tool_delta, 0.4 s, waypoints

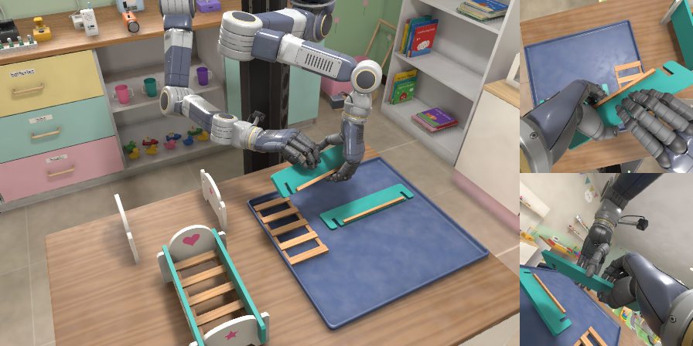R 117 648 807, 69 62 -38, 56 -79 -27, 22, tips 15 28 124, 21 66 125, 4 64 125, -13 67 121, -28 66 109. L 154 663 821, -59 77 24, -47 -57 68, 56, tips 16 -11 125, 21 -81 126, 4 -81 126, -12 -81 122, -27 -80 109. Base. Camera 1609, -1 64 77, 100 1 0

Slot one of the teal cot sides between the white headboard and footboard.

R500500500500500500487t500506500i500493500m500492500r500492500l500493500 L500500500500500500486t499488499i500506500m499502500r500501500l500501500
